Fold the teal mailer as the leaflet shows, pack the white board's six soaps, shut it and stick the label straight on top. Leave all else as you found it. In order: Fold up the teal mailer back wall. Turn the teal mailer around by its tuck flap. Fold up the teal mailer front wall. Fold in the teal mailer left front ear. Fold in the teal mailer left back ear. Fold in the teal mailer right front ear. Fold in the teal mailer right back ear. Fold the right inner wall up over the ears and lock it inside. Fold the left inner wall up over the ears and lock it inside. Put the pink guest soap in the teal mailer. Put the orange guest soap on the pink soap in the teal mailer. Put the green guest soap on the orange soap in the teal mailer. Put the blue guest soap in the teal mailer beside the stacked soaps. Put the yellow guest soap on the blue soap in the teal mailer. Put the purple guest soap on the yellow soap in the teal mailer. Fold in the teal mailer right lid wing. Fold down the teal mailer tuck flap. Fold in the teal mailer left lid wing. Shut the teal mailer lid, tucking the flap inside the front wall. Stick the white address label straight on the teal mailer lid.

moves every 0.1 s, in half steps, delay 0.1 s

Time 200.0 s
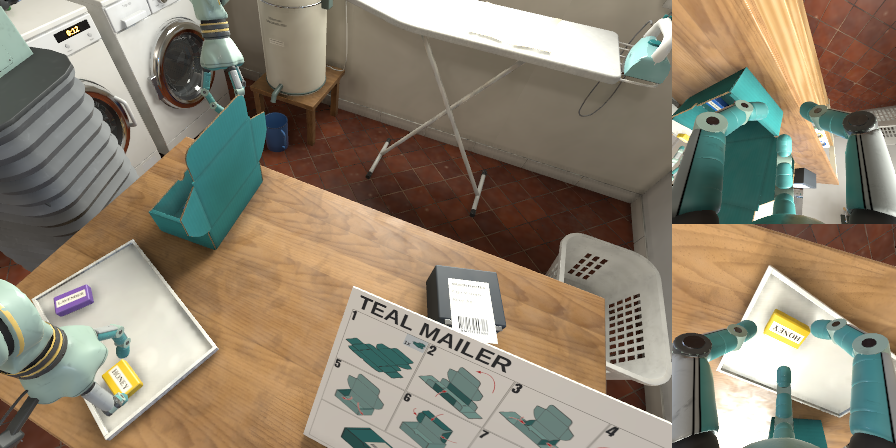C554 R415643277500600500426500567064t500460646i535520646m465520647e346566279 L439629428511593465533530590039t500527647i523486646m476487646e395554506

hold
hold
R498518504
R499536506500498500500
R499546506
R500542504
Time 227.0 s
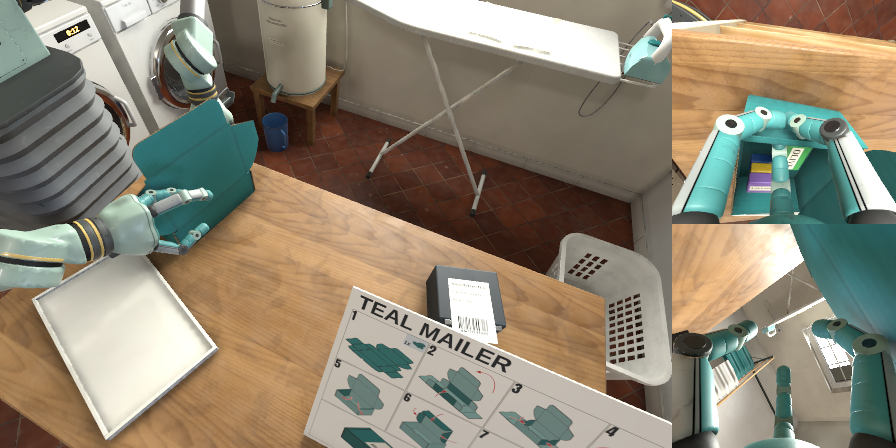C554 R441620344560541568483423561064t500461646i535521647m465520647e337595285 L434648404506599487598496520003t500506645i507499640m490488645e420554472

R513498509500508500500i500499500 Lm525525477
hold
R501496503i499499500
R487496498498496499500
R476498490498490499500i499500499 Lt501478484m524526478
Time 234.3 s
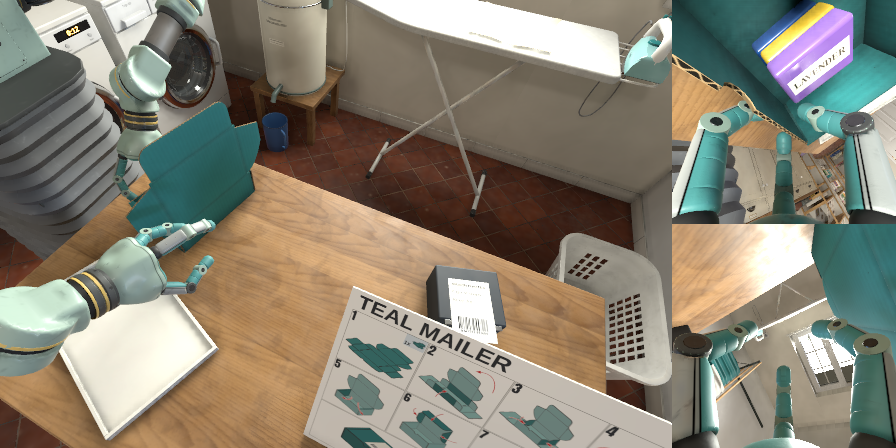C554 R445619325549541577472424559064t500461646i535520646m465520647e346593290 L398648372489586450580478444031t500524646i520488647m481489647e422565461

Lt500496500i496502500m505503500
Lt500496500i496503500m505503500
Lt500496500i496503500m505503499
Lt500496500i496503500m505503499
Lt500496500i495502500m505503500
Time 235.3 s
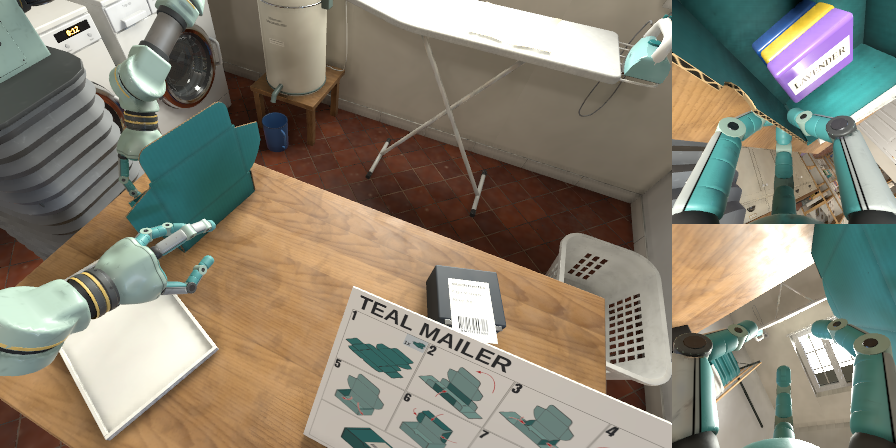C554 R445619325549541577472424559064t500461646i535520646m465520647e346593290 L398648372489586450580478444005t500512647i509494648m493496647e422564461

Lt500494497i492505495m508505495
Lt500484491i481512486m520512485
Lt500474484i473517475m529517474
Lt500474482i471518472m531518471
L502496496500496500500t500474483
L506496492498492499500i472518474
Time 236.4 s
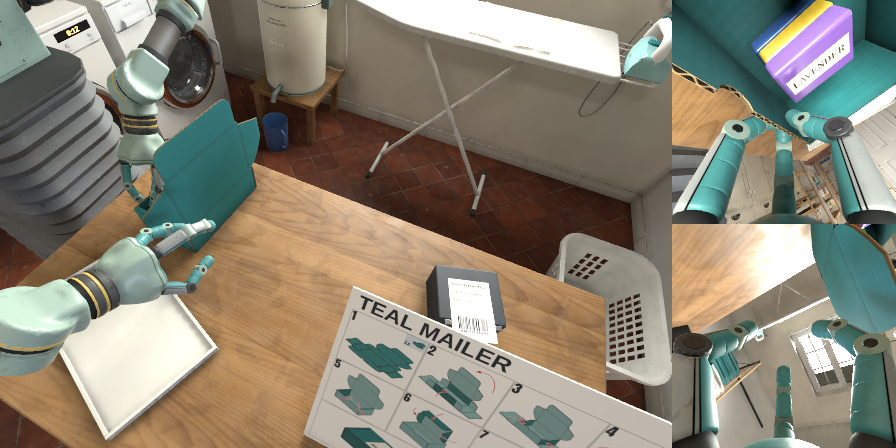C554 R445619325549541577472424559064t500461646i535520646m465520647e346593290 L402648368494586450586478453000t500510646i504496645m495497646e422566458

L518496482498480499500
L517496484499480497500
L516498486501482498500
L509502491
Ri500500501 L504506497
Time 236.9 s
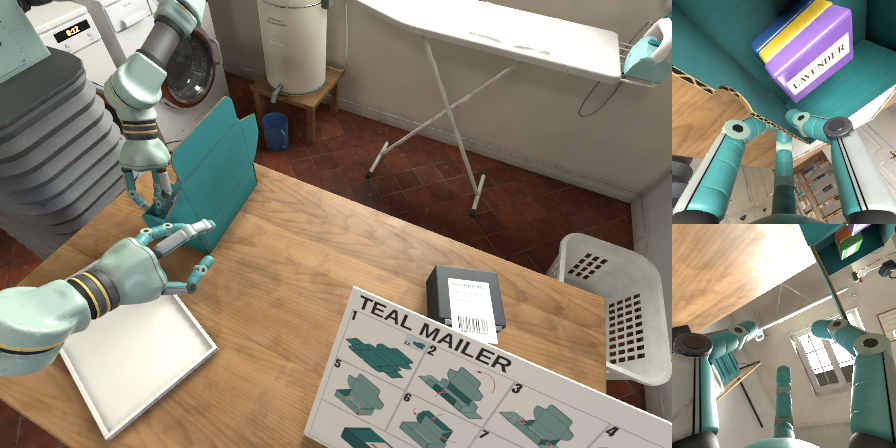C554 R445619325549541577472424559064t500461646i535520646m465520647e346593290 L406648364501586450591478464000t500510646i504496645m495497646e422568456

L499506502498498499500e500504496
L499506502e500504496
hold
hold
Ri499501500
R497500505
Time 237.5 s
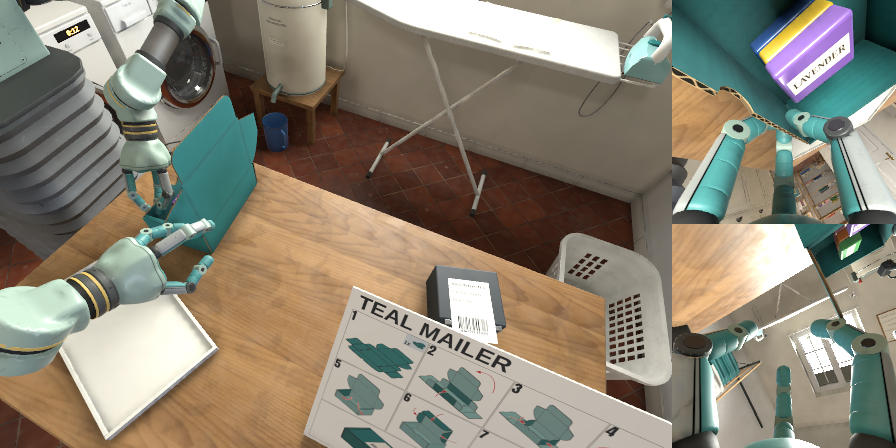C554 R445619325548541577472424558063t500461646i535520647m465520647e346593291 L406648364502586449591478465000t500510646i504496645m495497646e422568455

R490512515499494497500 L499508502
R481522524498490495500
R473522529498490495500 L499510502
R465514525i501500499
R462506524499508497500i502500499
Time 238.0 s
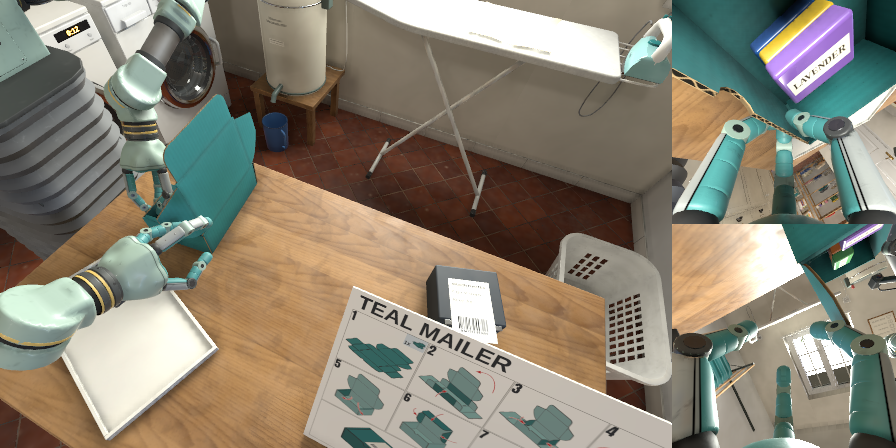C554 R441623330546541579467425558062t500461646i532520647m465520647e344596290 L406649364502586448591477465000t500510646i504496645m495497646e422568455

R461502525501518498500
R465500532503520499500i504501500
R472498535503516499500
R482500540503512499500i504502501
R491500540500510500500
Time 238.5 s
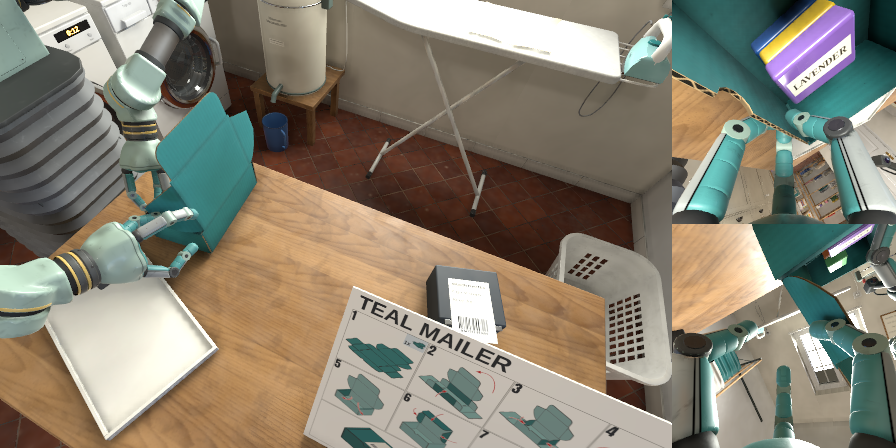C554 R434623336555540574473425560063t500461646i534519646m465520647e332598284 L406649364502586448591477465000t500510646i504496645m495497646e422568455

R497500530500508500500
Ri503503501
Ri504504501
Ri504505502
Ri505506502
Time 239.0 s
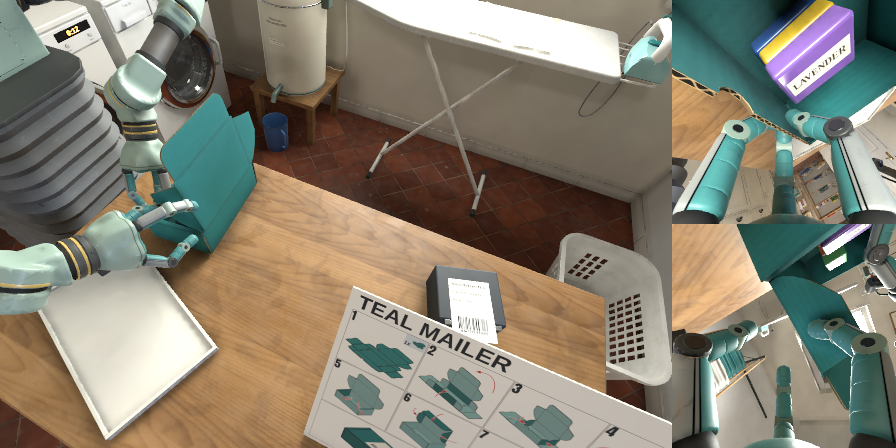C554 R434624339557540572475425561062t500461646i533517646m465520647e331599283 L406649364502586449591477465000t500510646i504496645m495497646e422568455

R499498506501500498500
R492502516497506488500i505507501
R485504526494510479500
R491500531494512484500
R506496529500510496500i506506501
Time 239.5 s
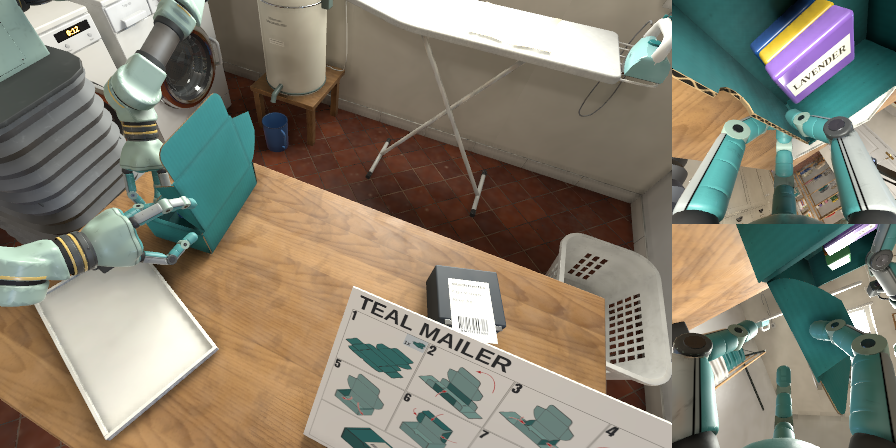C554 R433624342564536568472429564064t500461646i535521646m465520647e327600282 L406649364502586448591477465000t500510646i504496645m495497646e422568455

R523492522504510506500
R530494517505510512500i503503501
R531496513506510514500 Lm531517472
R530494508505508513500i500501501
R520496505504506511500i499500500
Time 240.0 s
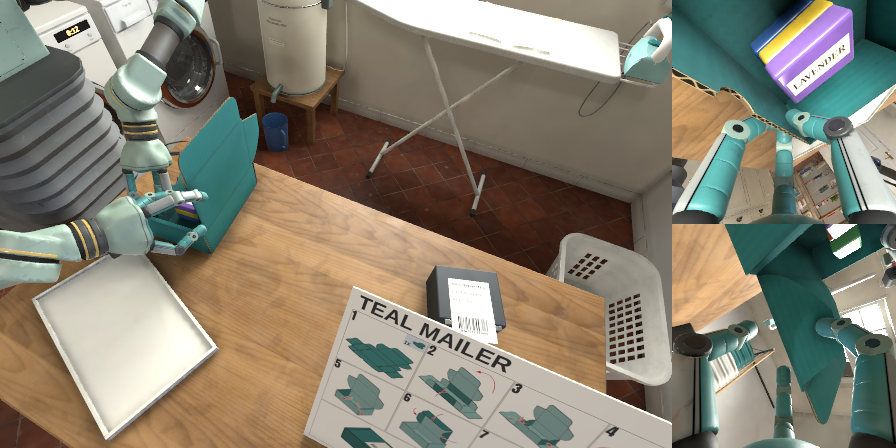C554 R438624345565538565481425563067t500461646i539523647m465520647e332598283 L406649364502586448591477465000t500510646i504496645m495497646e422568455

R508496502502502505500i497499500
R490500497499496502500i496498500
R478500491497492496500i496498499
R469500481497488496500i496497499
R468500473498486495500i496497499
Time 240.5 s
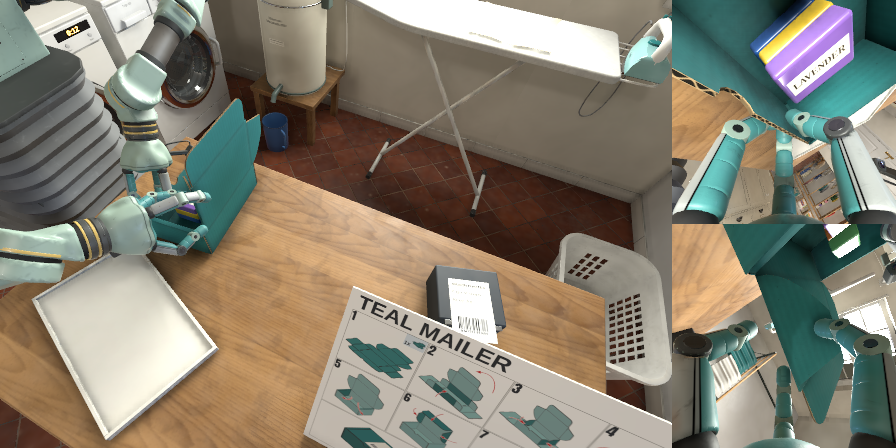C554 R437624344563539567481424563065t500461646i536522647m465520647e332597283 L406649364502586448591477465000t500510646i504496645m495497646e422568455

R476498468497488496500
R485498468498490499500
R495498469498490499500i499499500
R500496473500492500500
R502498483500494500500i501500500
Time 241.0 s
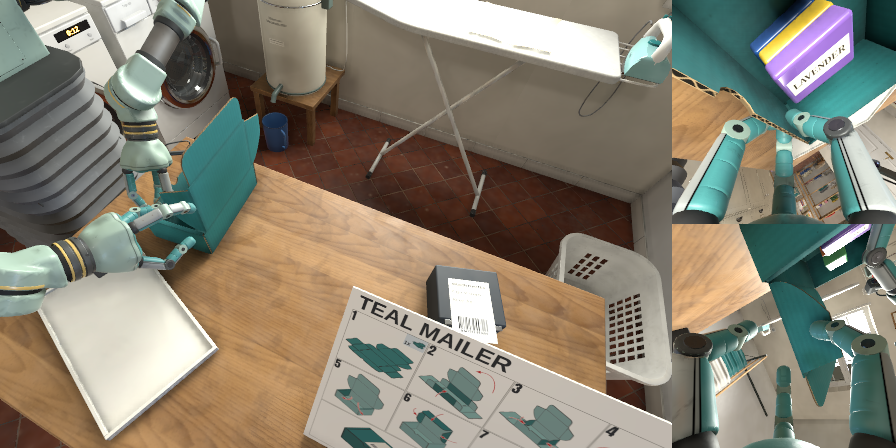C554 R433624337558539572474425561062t500461646i533519647m465520647e330599283 L406649364502586448591477465000t500510646i504496645m495497646e422568455

hold
hold
hold
R500458491486496502500t500504500i496498500m504498500
R501416485470492503500t500511500i490494500m511494500
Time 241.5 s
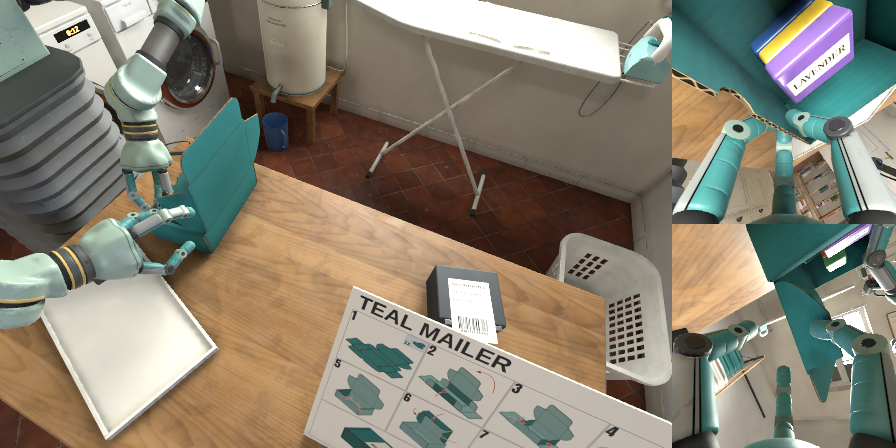C554 R433623335556541572474426562062t500461646i534519647m466519647e331597283 L406649364502586448591477465000t500510646i504496645m495497646e422568455

R509378500457490506500t500511500
R516370526451490509500t500506498i491495497m509495497
R526372560450490511500t500502500i498499500m503499500
R532380580452490512500t500506499i493496498m508495498
R536396600452492512500t500514496i484491494m517490493
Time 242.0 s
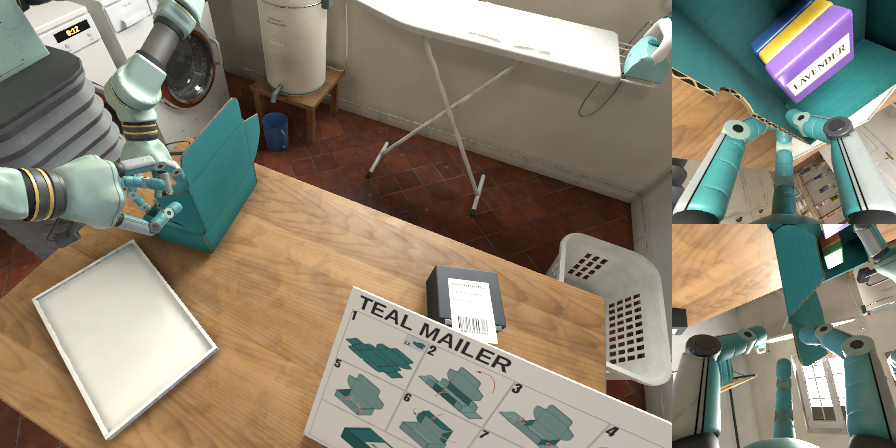C554 R437597341547567558472449581037t500472646i523513646m477513646e343569287 L406649364502586448591477465000t500510646i504496645m495497646e422568455

R538414610450492511500t500501500i499499500m502499500
R533448610447494508500t500495502i506503502m493504502
R528480598447494503500i510506504
R518498564462496499500
hold
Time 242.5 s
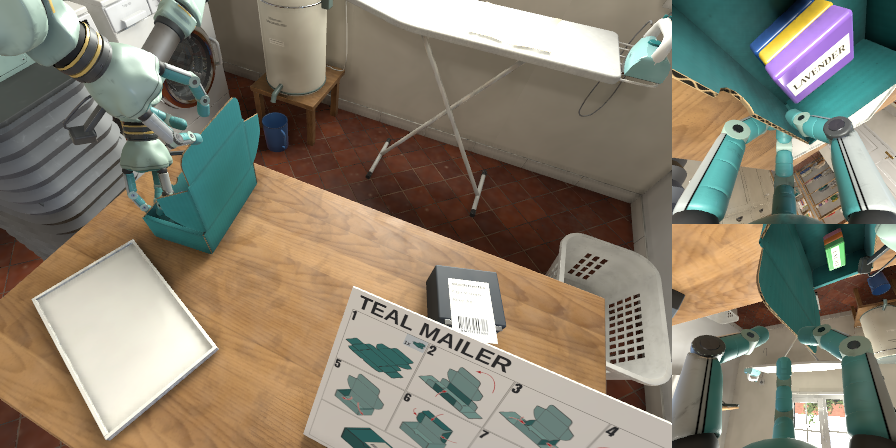C554 R445587362540586531469481593038t500473646i523513646m477513646e360546308 L406649364502586448591477465000t500510646i504496645m494497646e422568455

hold
hold
hold
hold
hold
R495516497501500503500
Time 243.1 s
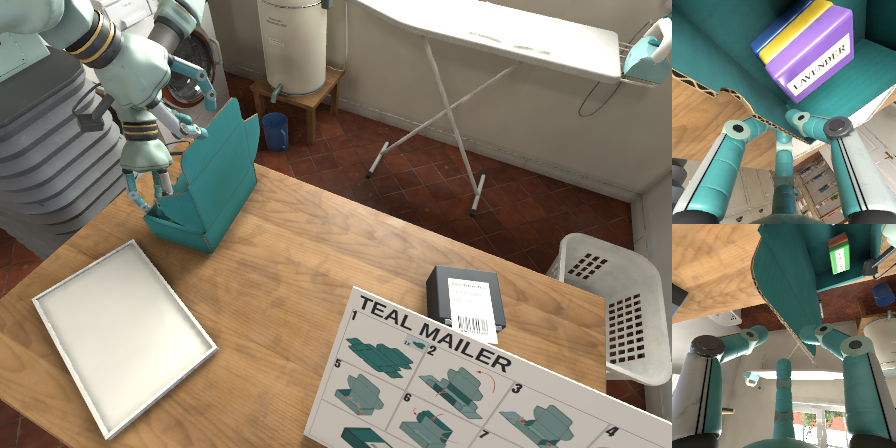C554 R445587362541587529469483594039t500472647i524514646m476514646e361546310 L406649364502586448591477465000t500510646i504496645m494497646e422568455

R495534493502500505500
R495546493
R495546496
R494536499
R493528501
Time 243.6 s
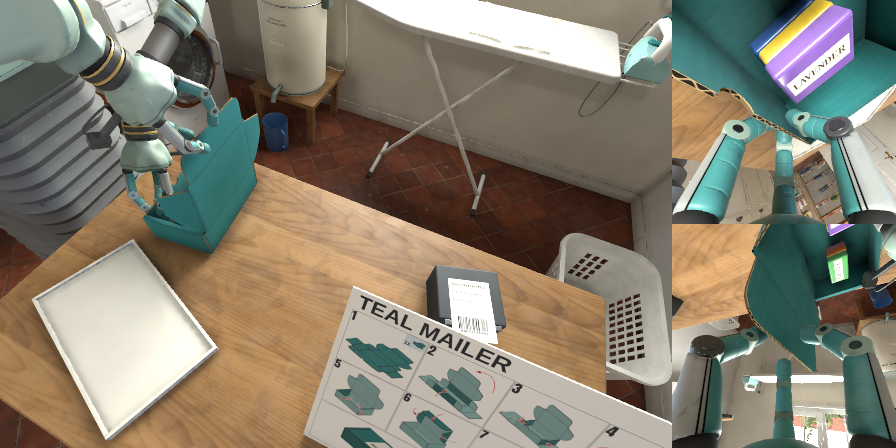C554 R444596361538587530470481593039t500472647i524514646m476514646e361550307 L406649364502586448591477465000t500510646i504496645m494497646e422568455

hold
R497506501
hold
Rt500504500i497498500m503499500
Rt500505500i496498500m503498500
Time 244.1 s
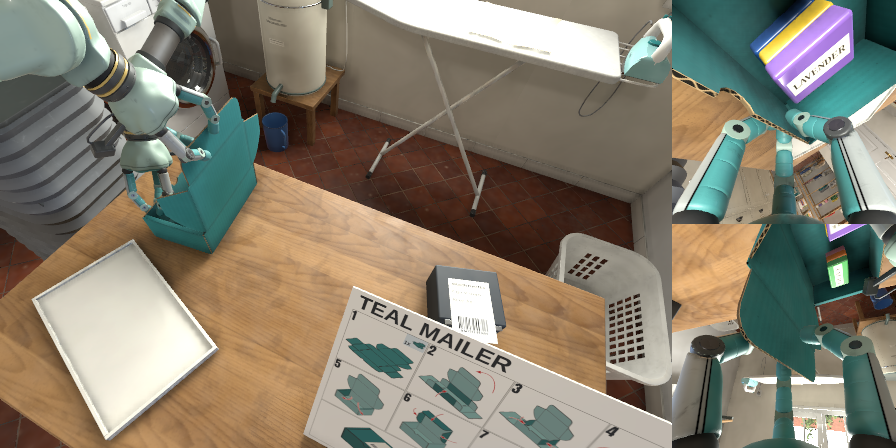C554 R444598362538587530470481593038t500473647i524514646m476514646e361552307 L406649364502586448591477465000t500510646i504496645m494497646e422568455

Rt500505500i496498500m503498500
Rt500505500i496498500m503498500
Rt500505500i496498500m503498500
Rt500505500i496498500m504498500
Rt500505500i496498500
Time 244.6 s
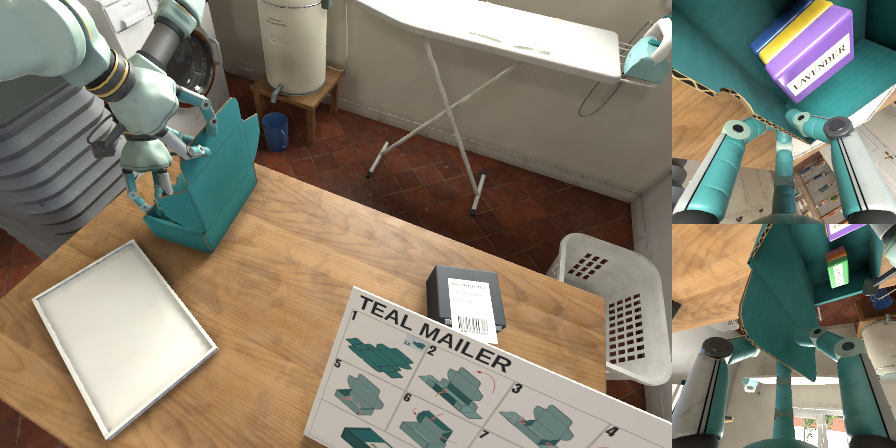C554 R444598362538587530470481593024t500482647i517510646m481511646e361552307 L406649364502586448591477465000t500510646i504496645m494497646e422568455

Rt500505500i496497500m504498500
Rt500505500i496497500m504498500
Rt500505500i496497500
Rt500505500i496498500m504498500
Rt500505500i496498500m504498500
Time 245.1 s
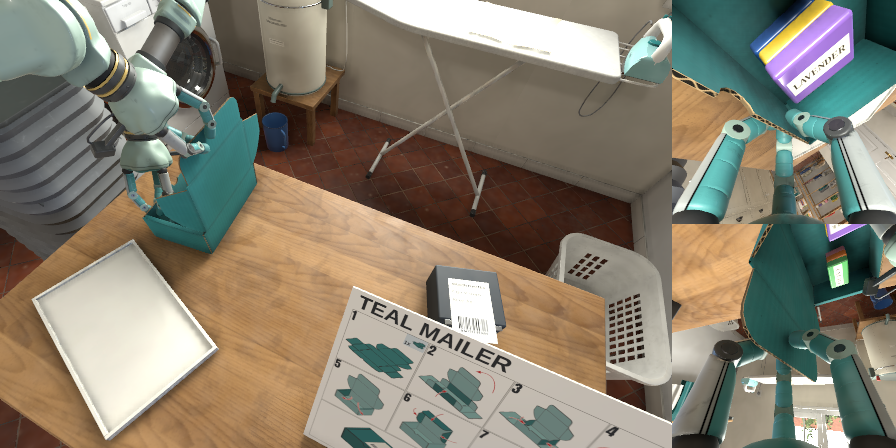C554 R444598362538587530470481593011t500489647i512507647m486508646e361552307 L406649364502586448591477465000t500510646i504496645m494497646e422568455

Rt500505500i496498500m504498500
Ri499500500m504498500
Rt500500499m505497500
Rt500499499i500500499m505497500
Rm505497499
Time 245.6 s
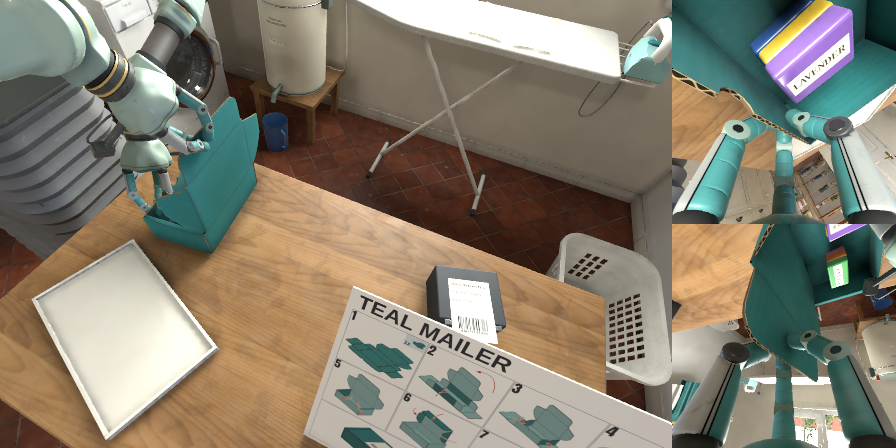C554 R444598362538587530470481593005t500491647i511507647m491505647e361552307 L406649364502586448591477465000t500510646i504496645m494497646e422568455

Rm506497499
Rt500509495i487493493m513494492
Rt500519489i476486483m523487482
Rt500525483i468482473m530483471
Ri470482475m529484473
R498496499
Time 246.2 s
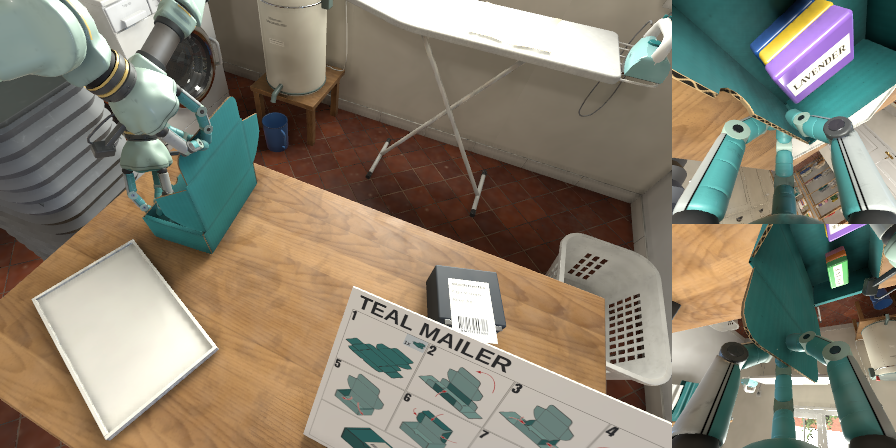C554 R444598362538587530470481593000t500494645i509506645m494503646e361552307 L406649364502586448591477465000t500510646i504496645m494497646e422568455

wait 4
R499496497
R500496496
hold
hold
hold
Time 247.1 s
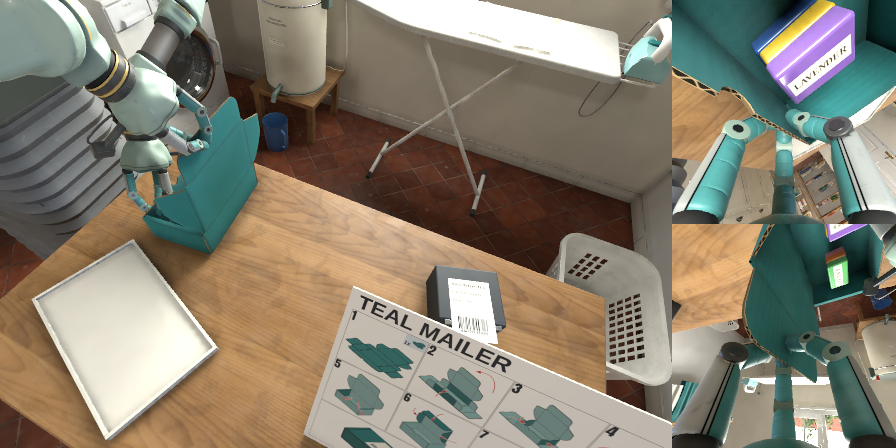C554 R444598361538587530470481593000t500494645i509506645m494503646e361552307 L406649364502586448591477465000t500510646i504496645m495497646e422568455

R486500502494500481500
R475502506487500463500
R464506509483500447500i472482476e455498451
R463508511484500446500
R466512510486498455500
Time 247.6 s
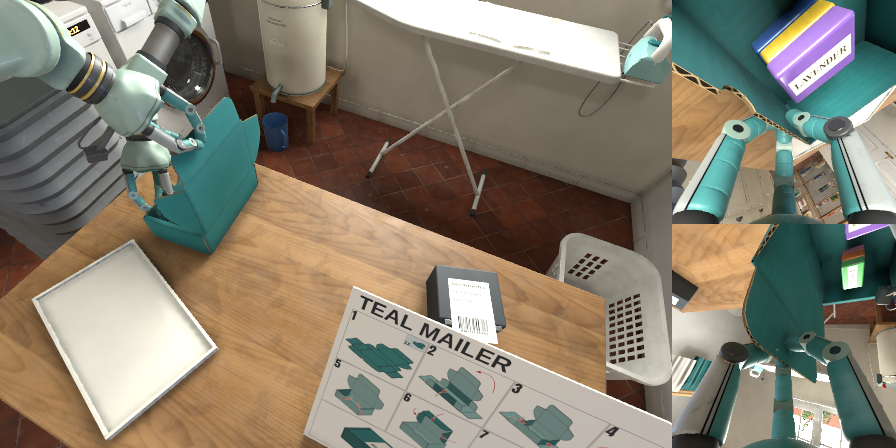C554 R440598362560577522467498594000t500494645i508506645m494502646e355551300 L406649363502586448591477465000t500510646i504496645m495497646e422568455

R471514510491498469500
R474520507493500479500
R477524506494500484500
R479530506495500487500m530485473
R484534506496500489500i473482477
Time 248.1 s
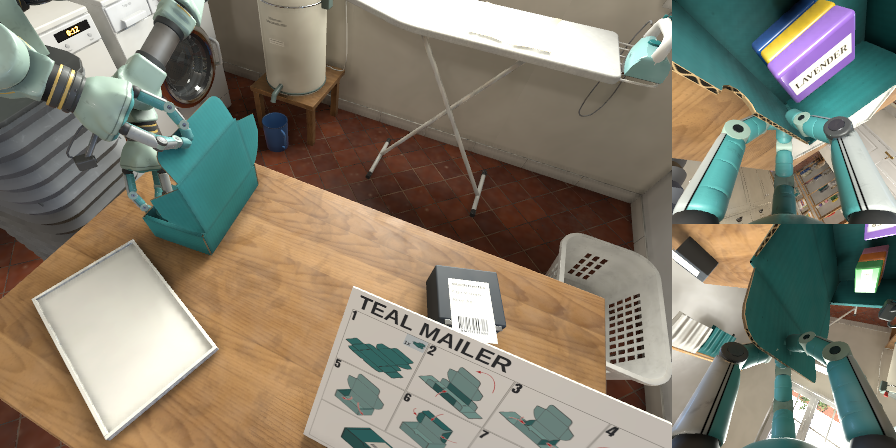C554 R434600364573565519467510594000t500494645i508505645m494502646e351554296 L406649363502586448591477465000t500510646i504496645m495497646e422568455

R490532502i473482478m529484474e504520497
R498526499t500522485i472483476e505512503
R509514495501502507500e507500508
R516500494503502512500e506488510
R521492493503502517500e509484513
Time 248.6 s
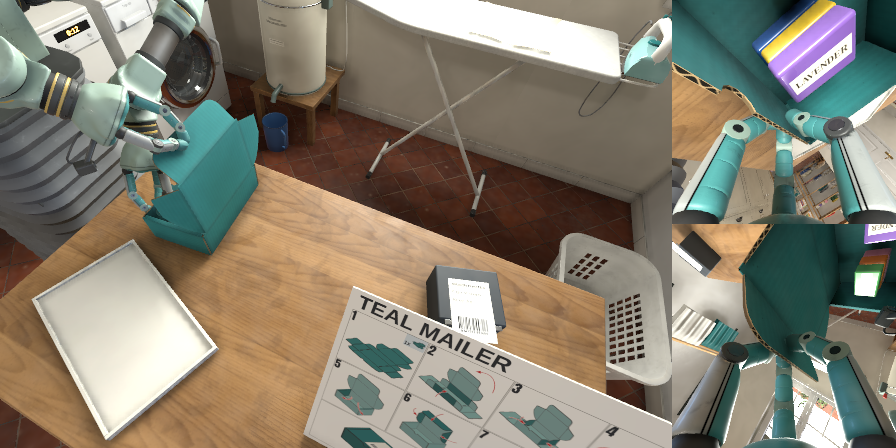C554 R434601364574564519467510594000t500495644i508506645m495503646e351554296 L406649363502586448591477465000t500510646i504496645m495497646e422568455

R523486494503500517500t500517490i477486483m523487482e509484513
R518490495503500512500t500506497i492495495m508495495e508492511
Rt500499500i501500500m500501500e505494507
Rt500498499i502501500m499502500
Rt500497499i502501499m498502499
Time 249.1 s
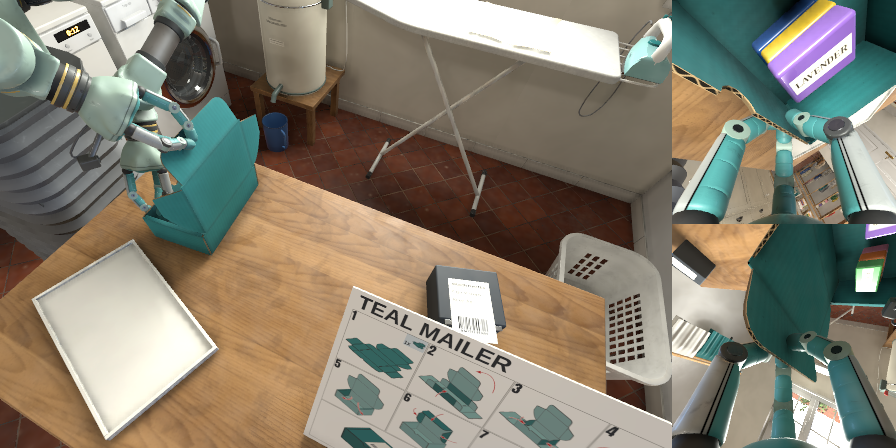C554 R437599363569569520466506594003t500492645i510507646m492503646e352551297 L406649363502586448591477465000t500510646i504496645m495497646e422568455

Rt500497499i503502499m497503499
Rt500487501i512506501m487509500
Rt500483502i514507502m483512501
Rt500487501i509504501m483511500
Rt500494501i503501501m493505501
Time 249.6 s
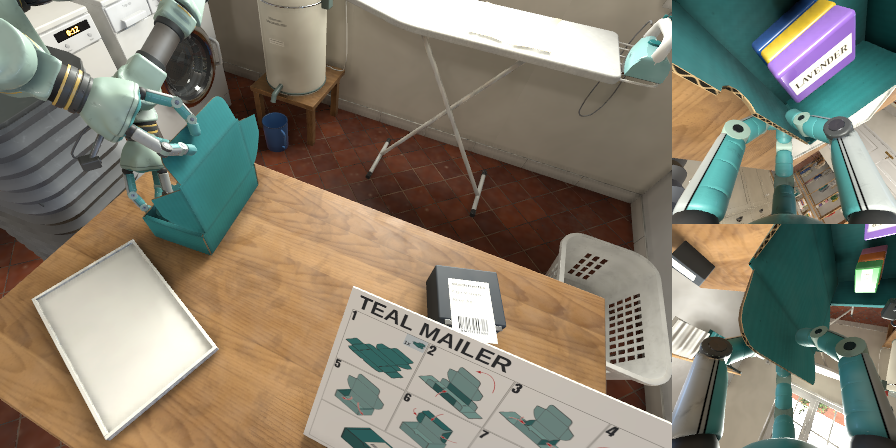C554 R437600363569569520467506594035t500476646i522513646m477513646e352551298 L406649363502586448591477465000t500510646i504496645m495497646e422568455

R497494501m500500501
R489474504m504498500
R481450506502500501500m503498500
R474436507501500503500m502499500
R474440507
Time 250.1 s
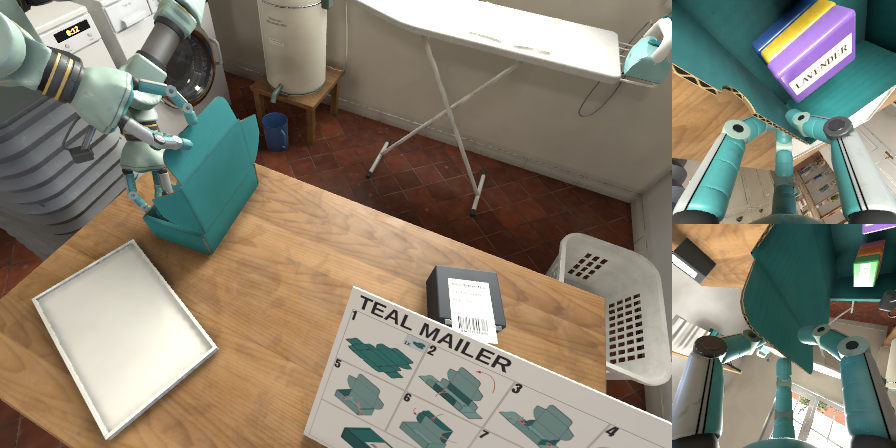C554 R435593364569570521467505594036t500474647i522513647m477513647e350547298 L406649363502586448591477465000t500510646i504496645m495497646e422568455

R482460505
hold
R497496501
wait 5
R499500502
hold
hold
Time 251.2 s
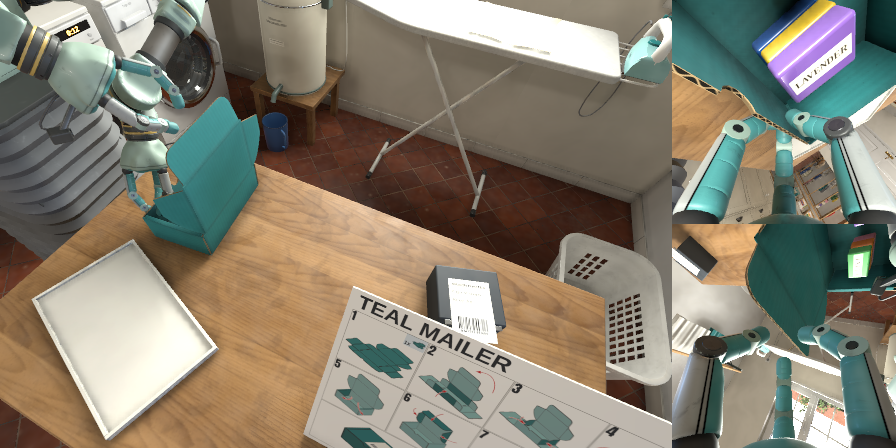C554 R433589365568570521466505594035t500474647i522513647m478513647e349544298 L406649363502586448591477465000t500510646i504496645m495497646e422568455

hold
R504490502500502500500t500504500i496498500m504498500
R509484500499504502500t500512500i489494500m511494500
R522484500499506502500t500512500i489494500m511494500
R532492498501506503500t500505499i496498499m504498499
R541502498503508504500t500508496i489494494m511494494
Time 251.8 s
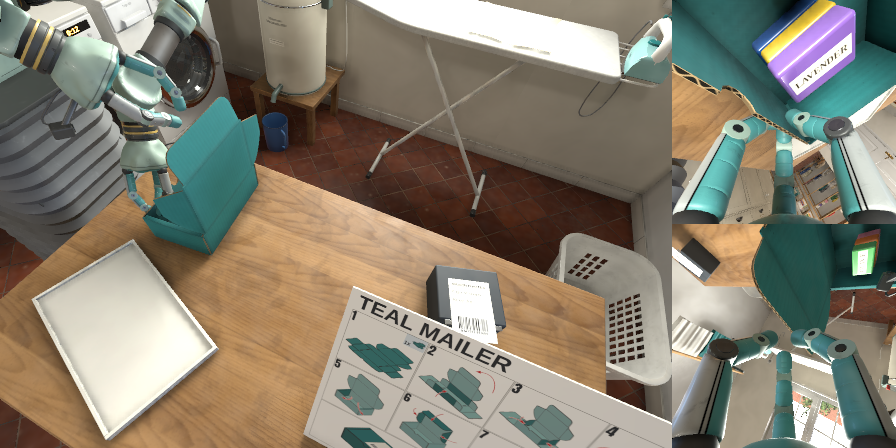C554 R436587365568571519469505595013t500486647i513507647m487508647e351543300 L406649363502586448591477465000t500510646i504496645m495497646e422568455

R544512497506508505500t500504500i497498500m503498500
R540520495508508506500t500507498i491494496m509495496
R536524495510508507500t500513493i483490489m516490489
R525524494510508507500t500499502i502501502m499501502e516518508
R512524497510508507500t500499501i500501501m499501501
